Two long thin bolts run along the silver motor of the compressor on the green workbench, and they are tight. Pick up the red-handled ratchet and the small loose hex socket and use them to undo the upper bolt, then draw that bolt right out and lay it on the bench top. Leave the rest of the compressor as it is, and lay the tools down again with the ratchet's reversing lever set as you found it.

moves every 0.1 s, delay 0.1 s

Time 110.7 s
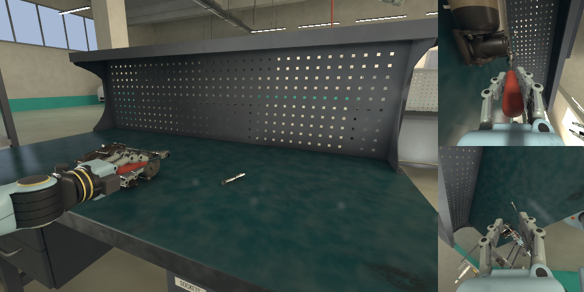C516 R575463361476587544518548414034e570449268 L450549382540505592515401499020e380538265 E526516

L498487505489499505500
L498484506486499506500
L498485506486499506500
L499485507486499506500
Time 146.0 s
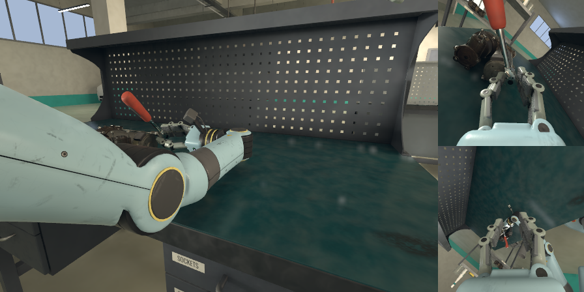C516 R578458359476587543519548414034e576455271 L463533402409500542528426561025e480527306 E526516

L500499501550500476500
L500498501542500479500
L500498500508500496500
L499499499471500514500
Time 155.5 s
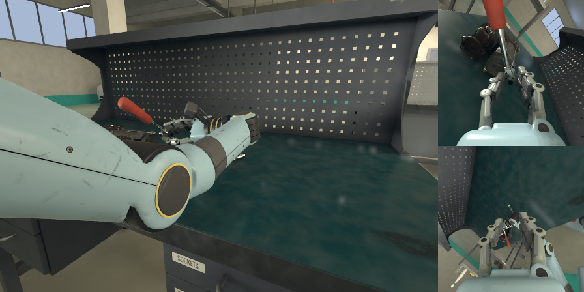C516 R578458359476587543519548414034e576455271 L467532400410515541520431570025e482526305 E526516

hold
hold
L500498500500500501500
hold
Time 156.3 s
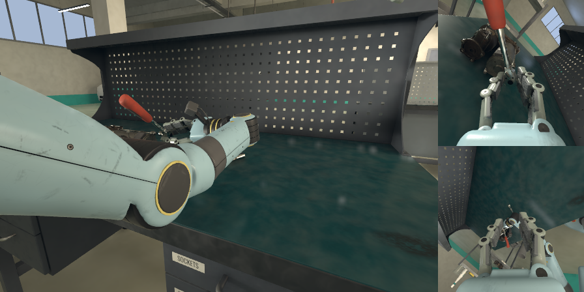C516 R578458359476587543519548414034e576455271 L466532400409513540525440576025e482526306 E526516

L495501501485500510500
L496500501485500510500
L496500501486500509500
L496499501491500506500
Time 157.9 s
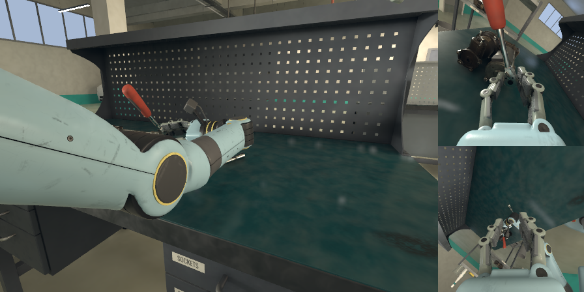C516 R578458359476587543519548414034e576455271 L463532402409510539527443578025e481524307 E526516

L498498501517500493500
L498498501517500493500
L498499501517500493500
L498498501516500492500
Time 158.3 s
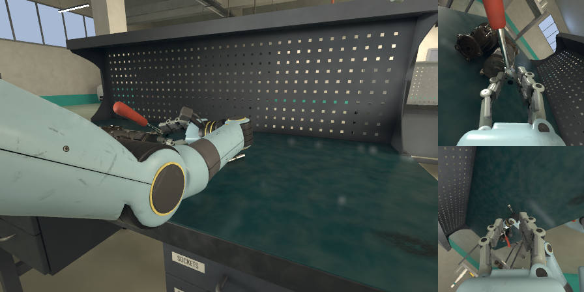C516 R578458359476587543519548414034e576455271 L463532402410511541519423561025e480527306 E526516

L498498501516500492500
L498499501517500493500
L498499500517500493500
L498499500516500492500
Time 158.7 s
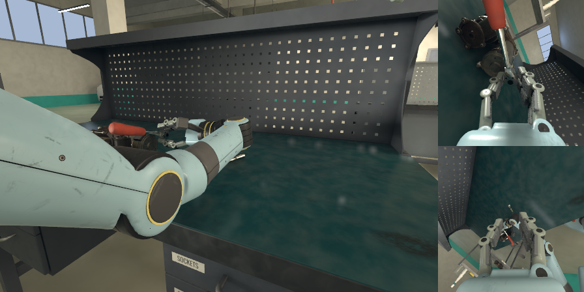C516 R578458359476587543519548414034e576455271 L463532402411510544510409541025e479529305 E526516

L498499500516500492500
L498499501517500493500
L497499501517500493500
L497499501516500492500
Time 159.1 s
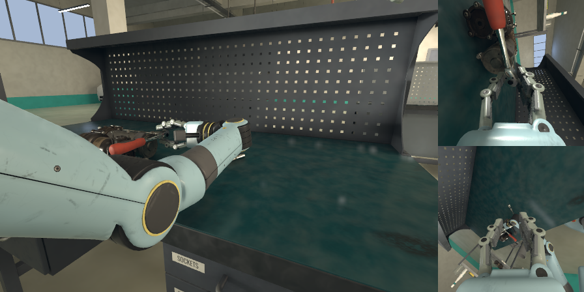C516 R578458359476587543519548414034e576455271 L463532402412509547499401517025e479531303 E526516

L497499500515500493500
L497499500510500496500
hold
hold
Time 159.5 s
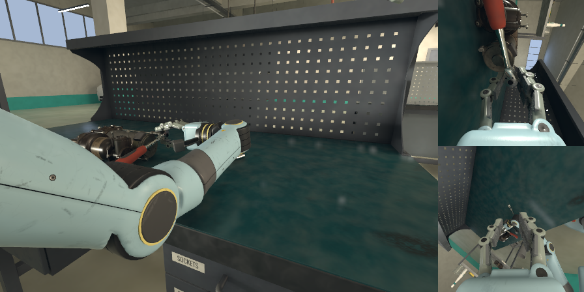C516 R578459359476587543519548414034e576455271 L463532402413508548492400503025e478532302 E526516

L498498500493500503500
L499498500485500505500
L499498499483500507500
L499499499483500508500
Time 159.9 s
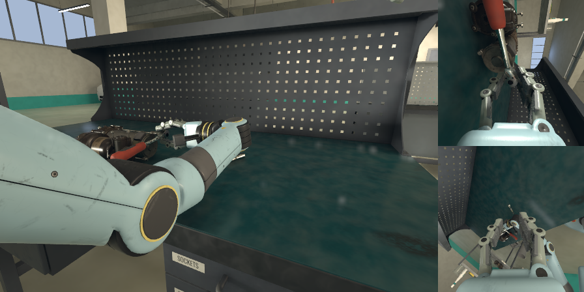C516 R578458359476587543519548414034e576455271 L463532402412511547498402519025e479531303 E526516

L499499500483500508500
L499498500483500508500
L499498500484501508500
L499499500484500508500
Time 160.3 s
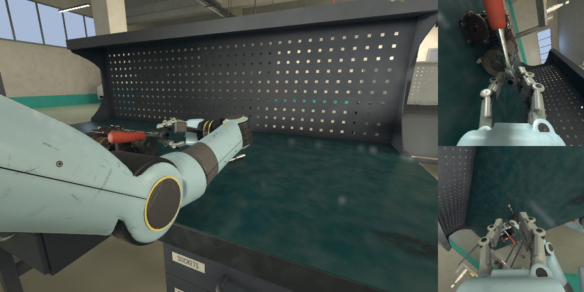C516 R578459359476587543519548414034e576455271 L463532402411512544509410543025e479529304 E526516

L499499500484500508500
L499498499483500508500
L499499499483500508500
L499499500484500508500
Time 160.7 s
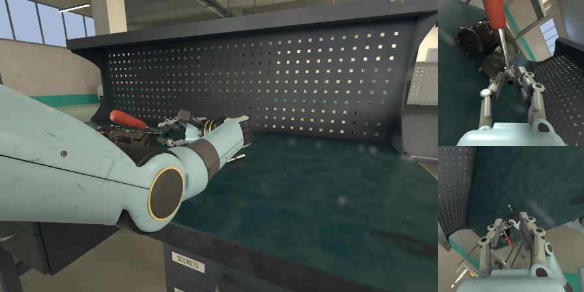C516 R578458359476587543519548414034e576455271 L463532402410513541518425563025e480526306 E526516

L499499500484500508500
L499498500484500508500
L499498500484500508500
L499498500484500508500
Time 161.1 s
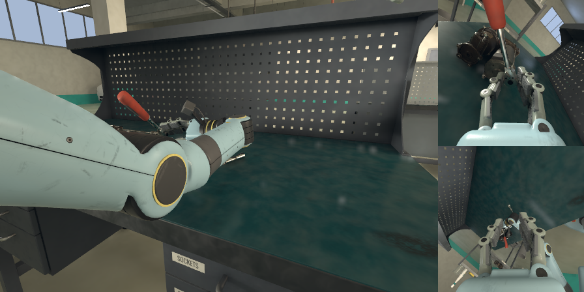C516 R578459359476587543519548414034e576455271 L463532402408512538526445579025e481523308 E526516

L499498500484501508500
L499498500486501507500
L499498500498500501500
L499499500510500495500
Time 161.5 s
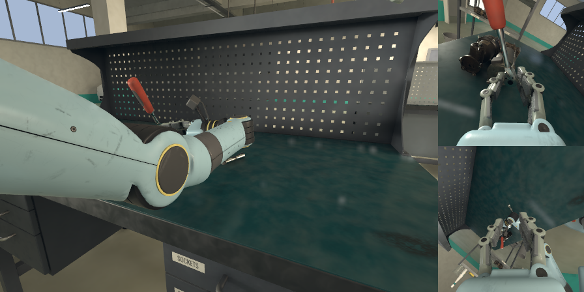C516 R578458359476587543519548414034e576455271 L463532402408511536529461587025e481521309 E526516

L499499500516500493500
L499499500517500493500
L499499500517500493500
L499499500517500492500
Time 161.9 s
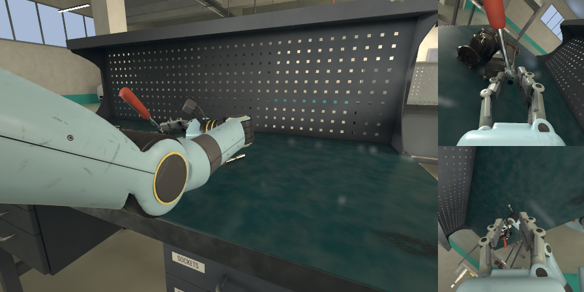C516 R578458359476587543519548414034e576455271 L463532402409512539524439575025e481524307 E526516

L499499500516500492500
L499499500516500493500
L499499500516500493500
L499499500516500492500
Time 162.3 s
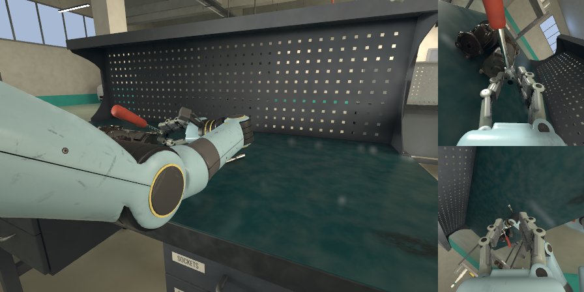C516 R578458359476587543519548414034e576455271 L463532402410512542516421559025e480527306 E526516

L499499500517500492500
L499499500517500493500
L499499500516500493500
L499499500516500492500
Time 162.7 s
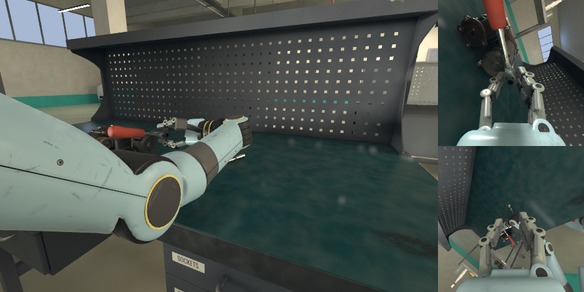C516 R578458359476587543519548414034e576455271 L463532402411512545507408538025e479530304 E526516

L499499500516500492500
L499500500516500493500
L499500500516500493500
L499499500515500493500
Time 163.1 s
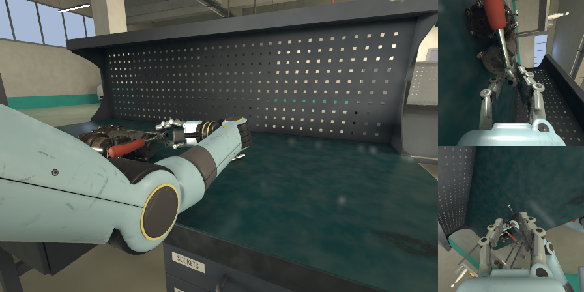C516 R578459359476587543519548414034e576455271 L463532402413510547497401515025e479532303 E526516

L498499500508501494500
L498499500500502497500
L498499501499502498500
L498499501501501497500
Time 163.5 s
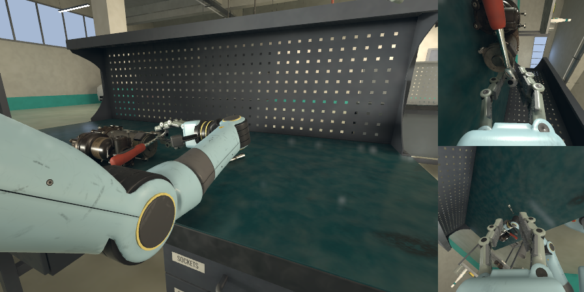C516 R578458359476587543519548414034e576455271 L463532402414513550491401510025e478533302 E526516

hold
L499499499501501499500
hold
L500499499
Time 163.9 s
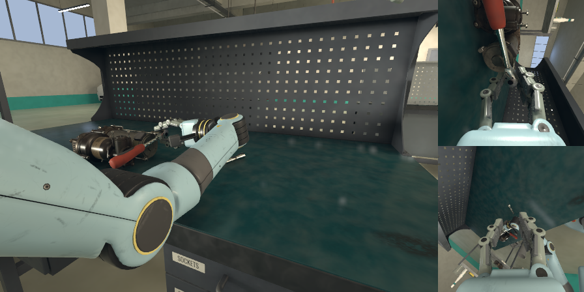C516 R578458359476587543519548414034e576455271 L463532402415514551488401508025e477534301 E526516

hold
L499499500505499498500
L499499500510500495500
L499499500510500495500
L499499500508500496510
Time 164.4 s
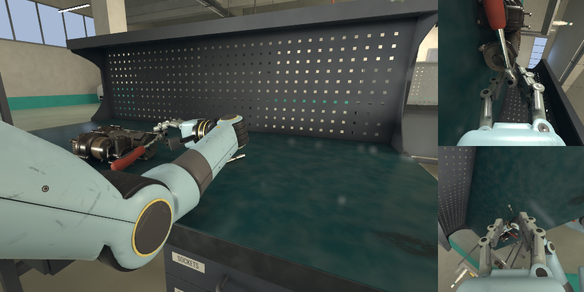C516 R578459359476587543519548414034e576455271 L463532402416513552484401499025e477535300 E526516

L500499500504500498508
hold
L500500499
L500500499500499500500
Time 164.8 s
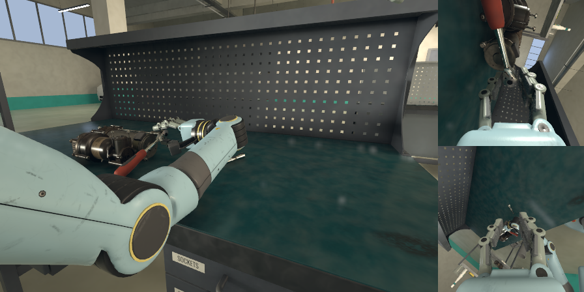C516 R578458359476587543519548414034e576455271 L462532402416512553482402493034e477535300 E526516

L500500499502496503500
L500499500504493505500
L500499501505492506500
L501499500506493506500
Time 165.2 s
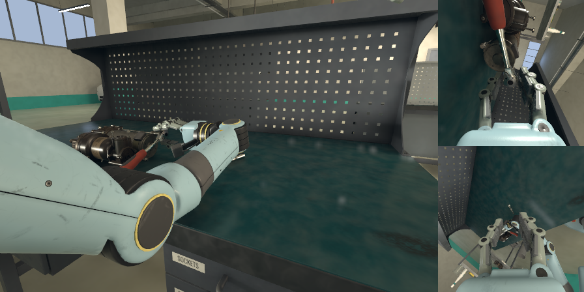C516 R578458359476587543519548414034e576455271 L462532402412506547487401489034e479530304 E526516

L501499500504496504500
L500499500
hold
hold
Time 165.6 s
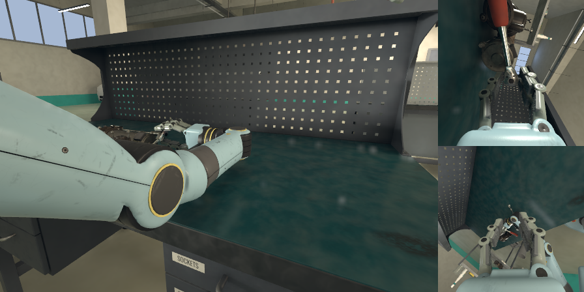C516 R578458359476587543519548414034e576455271 L462532403409500543493402484034e480527306 E526516

L500499499500500499486
hold
hold
hold
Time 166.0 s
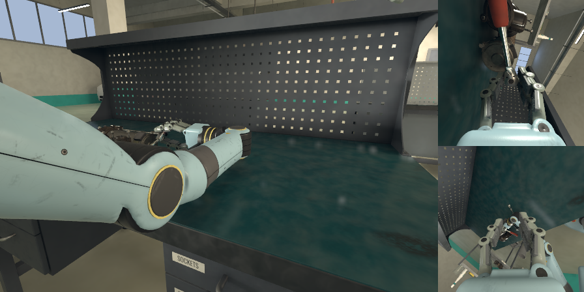C516 R578458359476587543519548414034e576455271 L463532402410500543492402484026e480527306 E526516

hold
hold
L500499500500500500490
L500499500502500500500
L499499500500500500500
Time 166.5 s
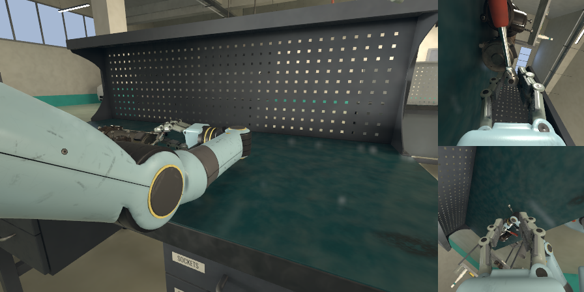C516 R578458359476587543519548414034e576455271 L463532402409500542492402483025e480527306 E526516

L499499500484500508500
L499499500466500517500
L499499500457500521500
L499499500456500521500
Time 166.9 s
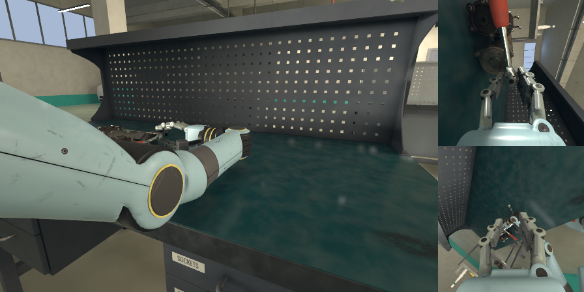C516 R578458359476587543519548414034e576455271 L462532403409500542511403524025e480527306 E526516

L499499500455500522500
L499499500455500522500
L499499500455500522500
L499499500455500521500
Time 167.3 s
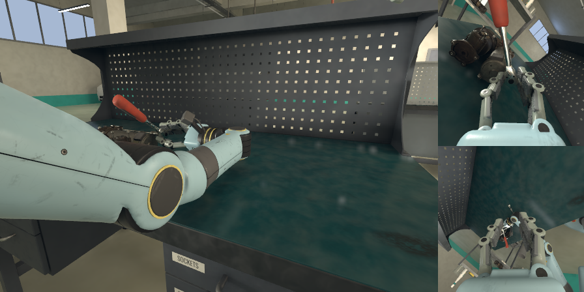C516 R578458359476587543519548414034e576455271 L462532402410500543536446576025e480527306 E526516

L499499500455499521500
L499499500455500522500
L499499500455500522500
L500499500455500521500
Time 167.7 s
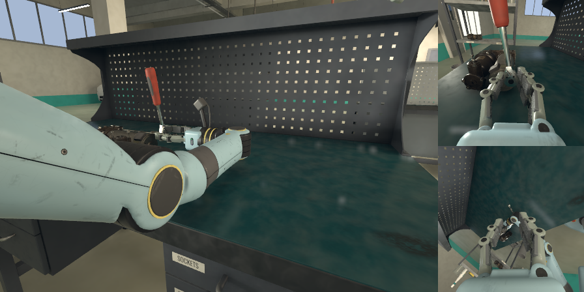C516 R578458359476587543519548414034e576455271 L462532402409500543542518589025e480527306 E526516

L500499500455500521500
L500499500456500521500
L500499500456500522500
L500499500459500520500
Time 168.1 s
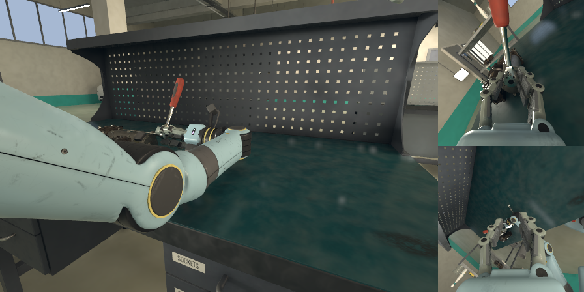C516 R578458359476587543519548414034e576455271 L462532402409500542525580555025e480527306 E526516

L500499500474500512500
L500499500491500504500
hold
hold
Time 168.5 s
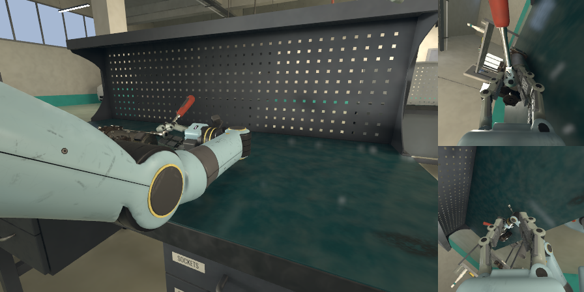C516 R578458359476587543519548414034e576455271 L462532402409500542516593534025e480527306 E526516

L499499500508500496500
L499499501517500492500
L499499501530500485500
L499499501542500479500
L499499501548500477500
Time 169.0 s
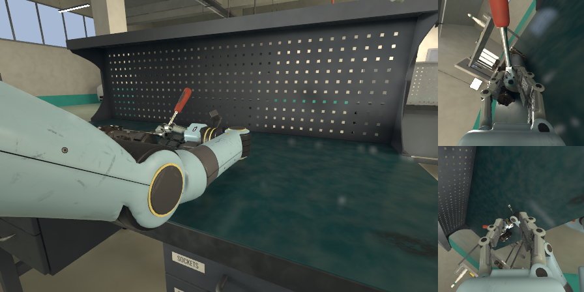C516 R578458359476587543519548414034e576455271 L462532402409500542528574561025e480526306 E526516

L499499501549500477500
L499499501549500476500
L499498501549500476500
L499498501549500477500
